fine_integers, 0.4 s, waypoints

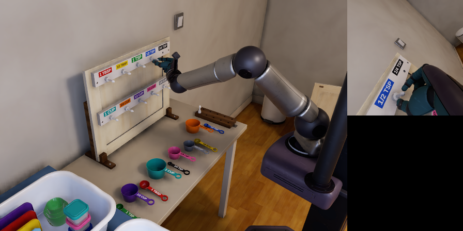R 748 117 392, 99 14 -1, 14 -99 0, 10, tips 15 29 124, 15 63 126, 7 45 65, -9 42 59, -22 41 53. Base. Camera -231 987 904, 60 -60 -52, -70 -71 1
74762,11732,39236,-21594,-1505,-21334,968,1459,2929,12432,1545,6301,12552,656,4492,6483,-948,4195,5866,-2190,4066,5275,0,0,0

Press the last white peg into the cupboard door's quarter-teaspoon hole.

68742,8202,37070,-23964,-1607,-18938,915,1464,2947,12437,1490,6453,12503,661,4278,7279,-1048,4195,6266,-2133,3895,5873,47,-3,-2
